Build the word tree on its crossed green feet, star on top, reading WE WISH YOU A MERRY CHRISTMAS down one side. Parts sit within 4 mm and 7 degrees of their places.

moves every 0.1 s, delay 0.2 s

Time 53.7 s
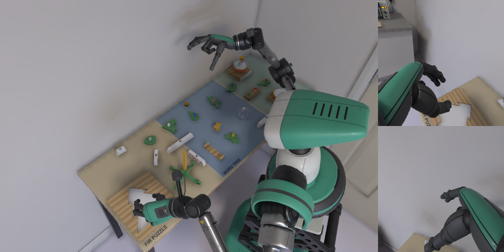C552 R508690489431552449428465560096t515488623i523606624m506606625r490540566l478539560e604741529 L462739365465571561587500550040t515481624i524426625m507426625r490460566l479461560e545748288

R493503492500507487500t500511501i501487500m500488500
R491522492500508484500t500513500i501489500m500488500
R491539494499508485500t500512500i500488500m500488500
R492549496499506487500t500512500i500487500m500488500
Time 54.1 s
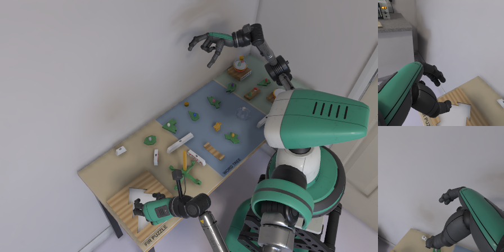C552 R506691488436561453429475566078t515499624i524590625m506594625r490540566l478539560e596735527 L462739365465571561587500550040t515481624i524426625m507426625r490460566l479461560e545748288

R493555496499505490500t500512500i500489500m500488500
R494556497500504492500t500510500i500495500m500490500
R495556497500503493500t500503500i500497500m500495500
R496555498499502494500t500503500i500499500m500497500
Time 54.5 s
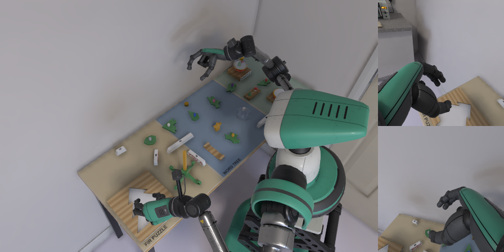C552 R503712486444571458432488572048t515514624i524576625m506579625r490540566l478539560e598740528 L462739365465571561587500550040t515481624i524426625m507426625r490460566l479461560e545748288

R497556499499502495500t500501500i500498500
R497556499500502496500t500509499i499495499m500495499r500501498l501500498
R497556499500502496500t500501500i500499500m500499500r500501500l501500500
R497556500500502497500i500502500m500501500
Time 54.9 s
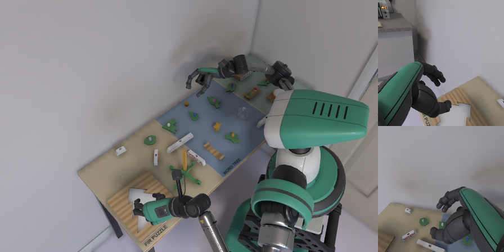C552 R501736485448575459433494574041t515518624i524573625m506574625r490540566l478539560e604748529 L462739365465571561587500550040t515481624i524426625m507426625r490460566l479461560e545748288

R497556500500501497500t500497500r500500501l500500501
R498556500500501497500t500499500
R498556500
R499556500500501499500
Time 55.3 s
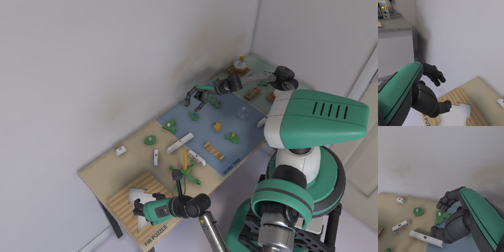C552 R500760485451577460435497576040t515519624i524574625m506574625r490540566l479539560e609754528 L462739365465571561587500550040t515481624i524426625m507426625r490460566l479461560e545748288

R499556500500501498500
R499554500
R499545500499501499500
R499533501
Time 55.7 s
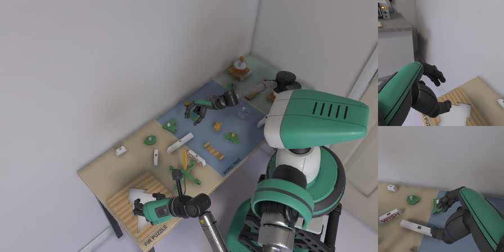C552 R500784485452579461436499577040t515519624i524574625m506574625r490540566l479539560e613761527 L462739365465571561587500550040t515481624i524426625m507426625r490460566l479461560e545748288

R500517501
hold
hold
hold
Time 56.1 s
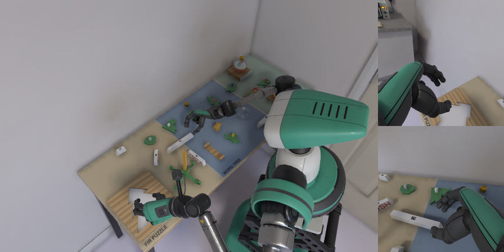C552 R499796485452578460436500577040t515519624i524574625m506574625r490540566l479539560e614764526 L462739365465571561587500550040t515481624i524426625m507426625r490460566l479461560e545748288

hold
hold
hold
R499499499
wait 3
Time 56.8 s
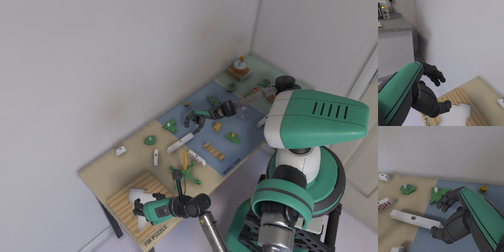C552 R499796485452579460436500577040t515519624i524574625m506574625r490540566l479539560e613764526 L462739365465571561587500550040t515481624i524426625m507426625r490460566l479461560e545748288

R498503497500499500500t500505500i500496500m500495500
R495507493
R492513491501499499500t500505500i500496500m500495500
R491516491501499499500t500504500i500496500m500495500
R491516492t500503500i500496500m500495500
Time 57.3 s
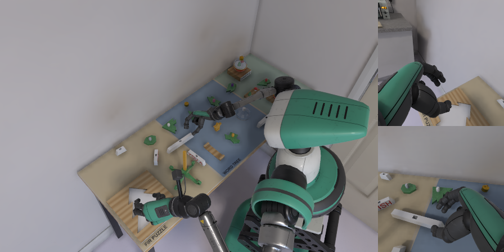C552 R498798483453579460436500576032t515523624i524571625m506570625r490540566l479539560e611766525 L462739365465571561587500550040t515481624i524426625m507426625r490460566l479461560e545748288

R493515493500499500500t500504500i500496500m500495500
R495511495t500504500i500496500m500495500
R497506497t500504500i500496500m500495500
R499502499t500504500i500496500m500495500
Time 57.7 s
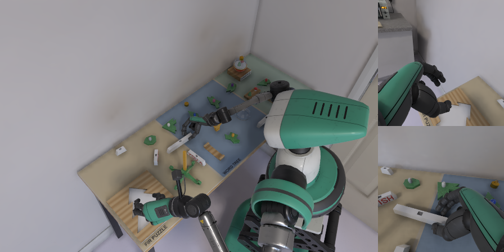C552 R494805480454579460434500575022t515528624i524566625m506564625r490540566l479539560e607770522 L462739365465571561587500550040t515481624i524426625m507426625r490460566l479461560e545748288

Rt500504500i500496500m500495500
R500501500t500502500i500496500m500495500
Rt500499500i500495500m500500499
Ri500495500m500501499
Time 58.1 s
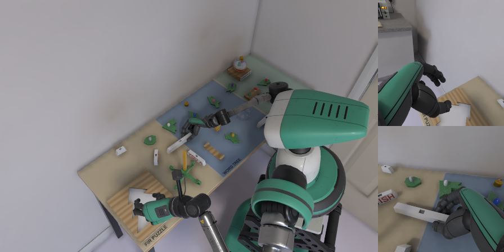C552 R494805480454579460434500575014t516531625i524561625m506560626r490540566l479539560e607771522 L462739365465571561587500550040t515481624i524426625m507426625r490460566l479461560e545748288

Rt500502500i500499500m500499500
R500500500t500511498i499498499m500495499r500500499l500500499
R500495499499500500500t501519494i499494497m499491497r500500497l501500497
R499489499498502500500t502523492i498490496m499489495
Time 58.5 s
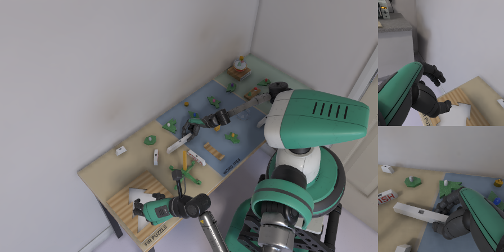C552 R494806480454579460434500575014t516530625i524558626m506559625r490540566l479539560e607771522 L462739365465571561587500550040t515481624i524426625m507426625r490460566l479461560e545748288

R495481501493506499500t502518494i498491497m499491496r500500497l501501497
R492477503488510499500t501514495i498492497m500492496r500500497l501500497
R490476504485512499500t501515495m500492497l500500498
R490477504485513498500t501518494i499491497m500491497r500500497l500500498
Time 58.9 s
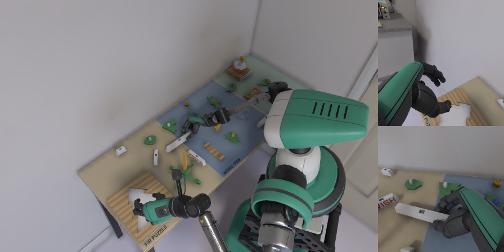C552 R492800480453577457439506579011t516533624i523559625m506558625r490540562l479540556e605770522 L462739365465571561587500550040t515481624i524426625m507426625r490460566l479461560e545748288

R490479503485513498500t502520493i499490496m499491496l500500498
R490480503485513498500t502521492m499490495r500501497l500501498
R490481503485513498500l500501498
R491481503486514498500r500501498
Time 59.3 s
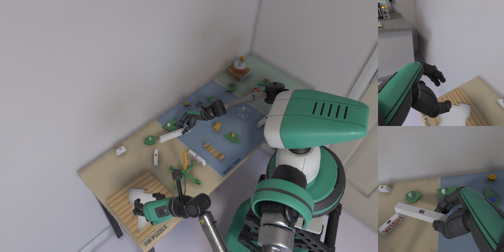C552 R488791481446568451455526585011t516532624i524558625m506558625r490540559l479539554e599770521 L462739365465571561587500550040t515481624i524426625m507426625r490460566l479461560e545748288

R491482503486514498500
R491482502486513499500r500501499l500501499
R491483502486513498500
R491483503486514498500
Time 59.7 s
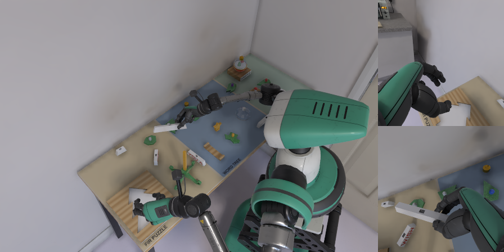C552 R483783482438559449473545585010t516532624i524558625m506558625r490541557l478541552e593770519 L462739365465571561587500550040t515481624i524426625m507426625r490460566l479461560e545748288

R491483503486514498500t501521493r499501499
R492484502486514498500
R492484501487514498500
R492485501487514497500
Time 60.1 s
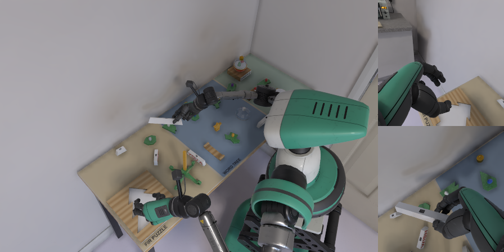C552 R479776483429551451492563577010t516532624i524558625m506558625r490542556l478541551e586770516 L462739365465571561587500550040t515481624i524426625m507426625r490460566l479461560e545748288

R492484501487514497500
R493484501487514497500
R493485501487514497500
R493486501487514497500
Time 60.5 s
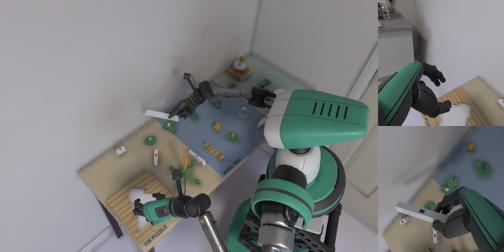C552 R475769484422546457510576564010t516532624i524558625m506557625r490542556l478541551e579768513 L462739365465571561587500550040t515481624i524426625m507426625r490460566l479461560e545748288

R494486500487515497500
R495486499487515496500
R495486498487514496500
R494486499487514496500
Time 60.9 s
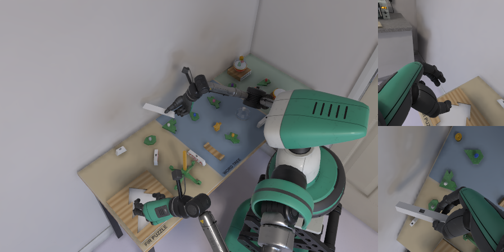C552 R472763484416542466526586544010t516532624i524558625m506557625r490542556l478541551e572766509 L462739365465571561587500550040t515481624i524426625m507426625r490460566l479461560e545748288

R495487498488515496500
R495487498488515496500
R496487497488514496500e489484496
R496488497488514495500e491481498
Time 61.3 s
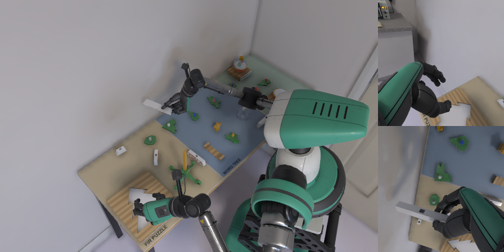C552 R470758484413543477538590521010t516532624i524558625m506557625r490542556l478541551e566762505 L462739365465571561587500550040t515481624i524426625m507426625r490460566l479461560e545748288

R497487497488515495500t500521492i498490496m500491496r500501500e492479500
R497488496488515494500e493478501
R497488495488515494500e493479499
R498489495489514494500e492483495
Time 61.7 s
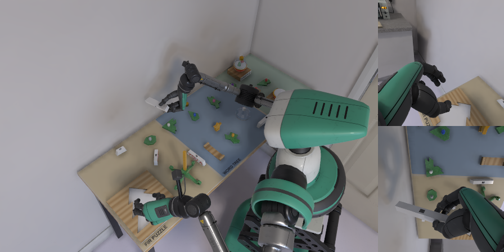C552 R468753483412547488547588496010t516532624i524558625m506558625r490543556l478541551e563754504 L462740365465571561587500550040t515481624i524426625m507426625r490460566l479461560e545748288

R499489493489514494500e493483495
R499491494490514494500e494484496
R499493497493509496500
hold
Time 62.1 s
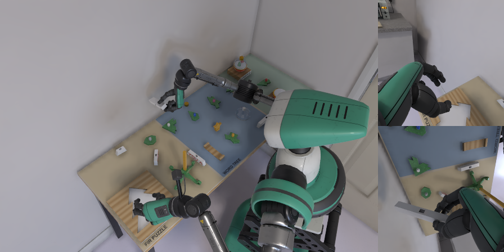C552 R467748481416554499552581471010t515532624i524558625m506558625r490543556l478541551e560746503 L462739365465571561587500550040t515481624i524426625m507426625r490460566l479461560e545748288

hold
hold
R500496497496506498500
R499492493492512495500e495486496
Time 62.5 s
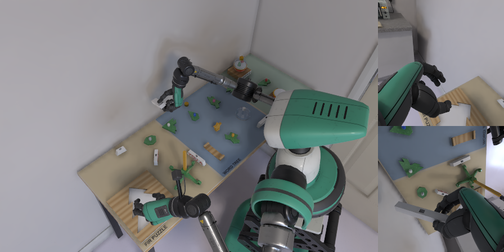C552 R467748481417556501552578465010t515532624i524558625m506558625r490543556l478541551e559745502 L462740365465571561587500550040t515481624i524426625m507426625r490460566l479461560e545748288

R499490491490515493500e494482494
R500491491489515492500
R501491491489514492500
R501492491490514491500e495485492
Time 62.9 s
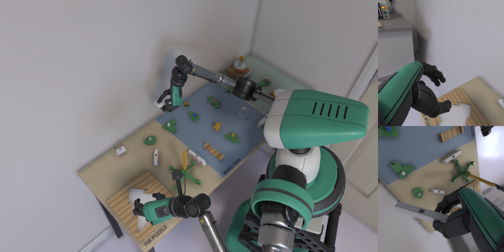C552 R467745478423563508551569448010t515532624i524558625m506558625r490543556l478541551e557740499 L462739365465571561587500550040t515481624i524426625m507426625r490460566l479461560e545748288

R501493490490514491500e498480496
R501493489490515491500e499479496
R502493489490515491500e499479496
R502494488491514491500e498482494
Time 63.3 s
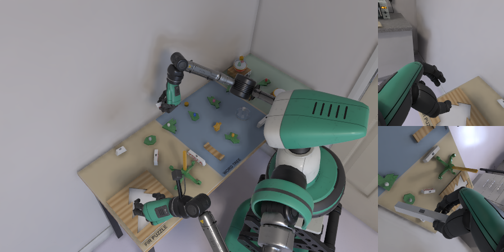C552 R468742475434574513546553428010t515532624i524558625m506558625r490543556l478541551e555732496 L462740365465571561587500550040t515481624i524426625m507426625r490460566l479461560e545748288

R502495488491514490500e499483493
R502495487491514490500e497486491
R503495487491514490500
R503496486491513489500
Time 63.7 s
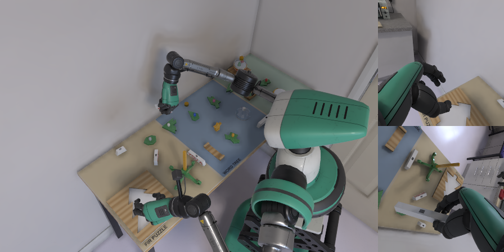C552 R469741470449585515535537414010t515532624i524558625m506558625r490543556l478541551e554725493 L462740365465571561587500550040t515481624i524426625m507426625r490460566l479461560e545748288

R503497486491513489500
R503497486492514489500
R504498485492514488500
R504498485492513488500
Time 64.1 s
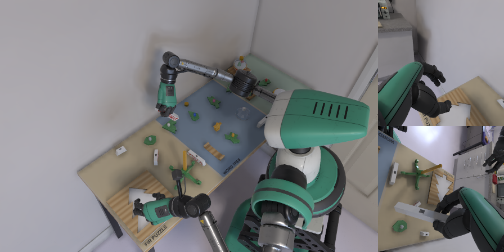C552 R471740464466593512521520404010t515532624i524558625m506558625r490543556l478541551e552724488 L462740365465571561587500550040t515481624i524426625m507426625r490460566l479461560e545748288

R504499485492513487500
R504500485493513487500
R504501484493512487500
R504501484493512487500
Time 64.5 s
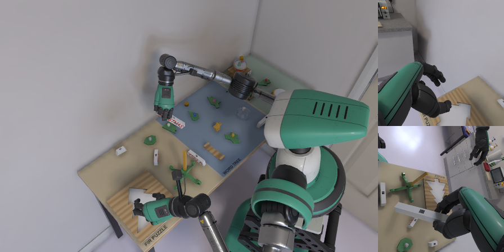C552 R473739457486599506504507400010t515532624i524558625m506558625r490543556l478541551e550723483 L462739365465571561587500550040t515481624i524426625m507426625r490460566l479461560e545748288

R504502484493512486500
R505503484493512486500
R505504484494512485500
R505504484494512485500
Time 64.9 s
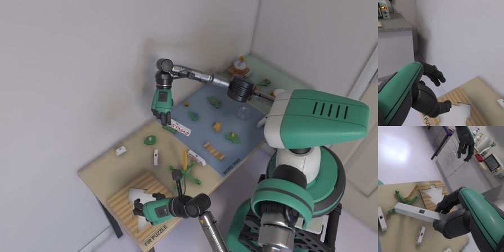C552 R476740450506600497487498401010t515532624i524558625m506558625r490543556l478541551e549724480 L462739365465571561587500550040t515481624i524426625m507426625r490460566l479461560e545748288

R504504484494511485500e499500497
R505505483494511485500e499502501
R505506484495511485500
R505508484495510484500
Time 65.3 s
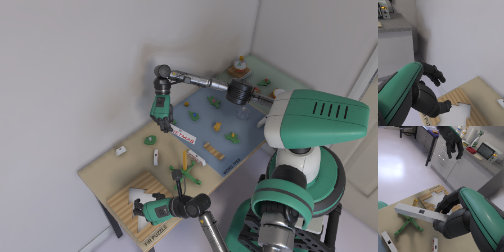C552 R478742443527595486469495405010t515532624i524558625m506558625r490543556l478541551e548725479 L462740365465571561587500550040t515481624i524426625m507426625r490460566l479461560e545748288

R505511485495510483500
R504512485495510484500
R504511488496508487500
R503508491498505491500
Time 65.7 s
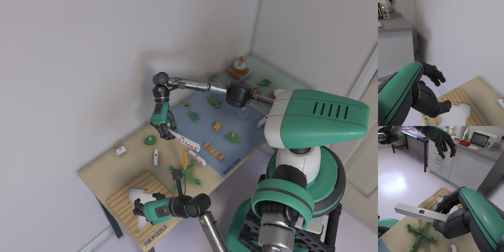C552 R481746435545585474454498411010t515532624i524558625m506558625r490543556l478541551e547730479 L462740365465571561587500550040t515481624i524426625m507426625r490460566l479461560e545748288

R502504495499503495500
hold
hold
hold
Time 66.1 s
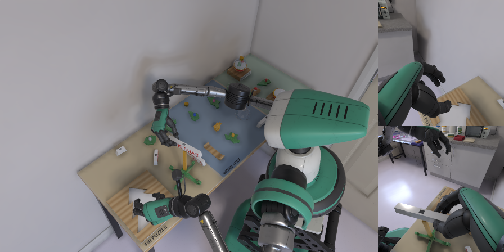C552 R482748432553579469448501415010t515532624i524558625m506558625r490543556l478541551e547733480 L462739365465571561587500550040t515481624i524426625m507426625r490460566l479461560e545748288

R501502501499499500500
R501505500497499500500
R501506500497499500500t502521492
R501505501498499500500
R501506501
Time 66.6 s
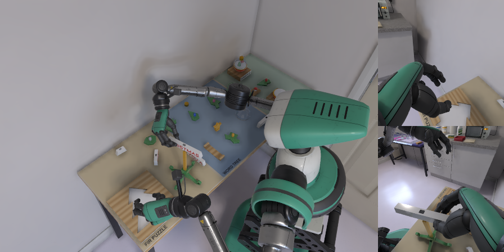C552 R483750432553578467449499414010t515532624i524558625m506558625r490543556l478541551e547735480 L462739365465571561587500550040t515481624i524426625m507426625r490460566l479461560e545748288

R501507500
R501508499
R500508500
R500510500
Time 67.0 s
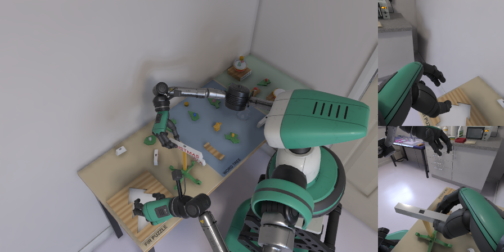C552 R483753432553578466449498414010t515533624i524558625m506558625r490543556l478541551e547737481 L462739365465571561587500550040t515481624i524426625m507426625r490460566l479461560e545748288

R500514500
R500521500
R500527501
R501531501
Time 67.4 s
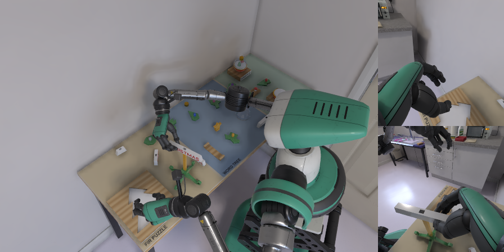C552 R483758432554578467449498414010t515533624i524558625m506558625r490543556l478541551e548740482 L462739365465571561587500550040t515481624i524426625m507426625r490460566l479461560e545748288

R501533501
R500534500t502518494i498491497m500492497
R500534500500501500500t501514496i499492498m500494498
R500532500
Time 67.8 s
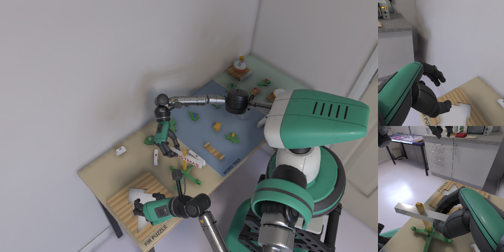C552 R483772432554577467449498414010t515533624i523558625m506558625r490543556l478541551e549747484 L462739365465571561587500550040t515481624i524426625m507426625r490460566l479461560e545748288

R500529501i499492497
R500522501t501515495
R500516500
R500510500
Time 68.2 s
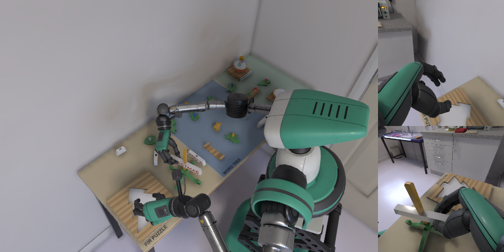C552 R483785432553577466449498414011t515532624i524558625m507558626r490543556l478541551e550753483 L462739365465571561587500550040t515481624i524426625m507426625r490460566l479461560e545748288

R501506500
R501503500
hold
hold
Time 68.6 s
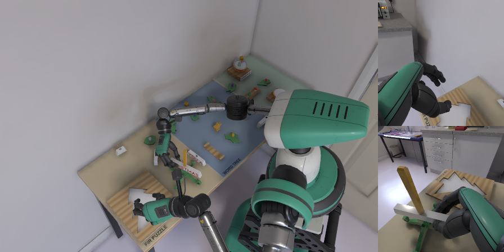C552 R483789432553577466449498414011t515532624i524558625m507558626r490543556l478541551e550754483 L462739365465571561587500550040t515481624i524426625m507426625r490460566l479461560e545748288

R500499500
Rt501511497i499495498m499495498
Rt500504499i500498499m500498499
R500500500499500499500t500499500i500501500m500501500
